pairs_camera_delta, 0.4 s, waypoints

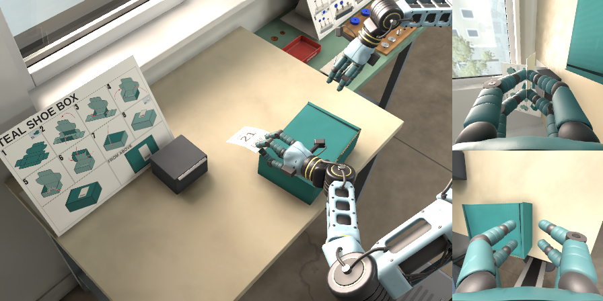R 321 -200 1310, -38 67 63, 57 -37 73, 34, tips 18 -25 131, 19 25 131, -19 25 131, -19 -25 131. L 99 -18 1174, -71 -40 57, 15 71 68, 0, tips 18 3 130, 19 -6 131, -19 -6 130, -19 3 130. Base. Camera 1866, 1 -61 -79

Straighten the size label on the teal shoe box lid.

R: position x=-79 y=+13 z=-25 rotation rx=+15.6 ry=+2.5 rz=-0.5 grip=+1 thumb thumb_x=+0 thumb_y=+0 thumb_z=+0 index index_x=+0 index_y=+0 index_z=+0 ring ring_x=+0 ring_y=+0 ring_z=+0 | L: position x=+107 y=-32 z=+16 rotation rx=-1.7 ry=-0.1 rz=-2.9 grip=+1 thumb thumb_x=+0 thumb_y=-27 thumb_z=-19 index index_x=+0 index_y=+40 index_z=-36 middle middle_x=+0 middle_y=+39 middle_z=-33 ring ring_x=+0 ring_y=-38 ring_z=-34 | base forward=+0 left=+0 turn_left=+0.0
